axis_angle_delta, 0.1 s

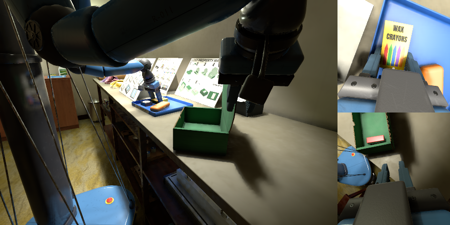R 583 -295 190, 12 60 -79, 98 -20 0, 24. L 351 388 23, 25 27 -93, 73 -68 0, 54. Base. Camera 457 -604 272, -3 95 -32, 100 3 0

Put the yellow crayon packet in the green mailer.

right position: 0.0 0.0 0.0
left position: 0.0 0.0 0.3; gripper: 4.5
base: 0.0 0.0 0.0
